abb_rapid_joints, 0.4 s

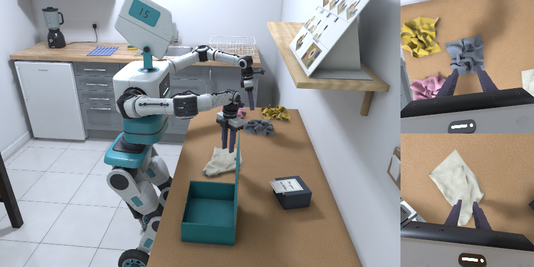R joints 107 30 -109 96 104 -79 14, 468 -129 899, -1 0 -100, 75 -66 -1, 35. L joints 106 47 -103 83 94 -80 38, 579 297 943, 20 1 -98, 3 -100 0, 56. Torso joints 312. Base. Camera 515 -1454 1673, -12 88 -47, 99 14 0
T_ROB_R: MoveAbsJ [106.9,30.4,-108.5,96.4,104.1,-79.4,13.6], vmax, fine, tool0;
T_ROB_R: g_MoveTo 34.5;
T_ROB_L: MoveAbsJ [105.9,46.6,-103.3,83.1,93.8,-80.3,37.6], vmax, fine, tool0;
T_ROB_L: g_MoveTo 56.2;
Set_torso [311.8];
Set_base [0.0,0.0,0.0];

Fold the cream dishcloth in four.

T_ROB_R: MoveAbsJ [104.4,21.6,-108.8,89.2,104.3,-77.5,2.0], vmax, fine, tool0;
T_ROB_L: MoveAbsJ [105.9,46.6,-103.3,83.1,93.9,-80.4,37.5], vmax, fine, tool0;
Set_torso [310.9];
